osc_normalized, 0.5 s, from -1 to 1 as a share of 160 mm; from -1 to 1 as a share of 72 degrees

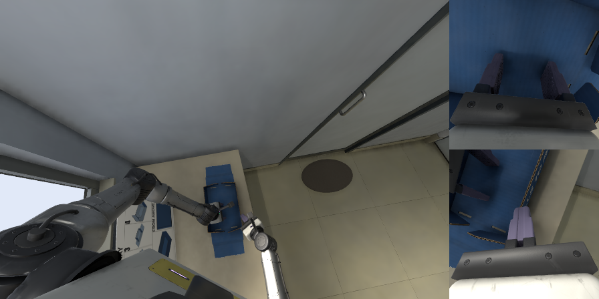R 236 -75 67, 35 61 -71, 87 -49 1, 0. L 219 47 21, 21 -30 -93, -82 -58 0, 59. Base. Head 23 69. Camera 212 22 996, 33 14 -93, 39 -92 0

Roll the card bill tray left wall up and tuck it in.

[-0.339, -0.009, 0.197, -0.049, -0.093, 0.180, 1.00, -0.052, -0.007, 0.231, 0.001, -0.002, -0.014, 0.23, 0.000, 0.000, 0.000, 0.000, 0.000]
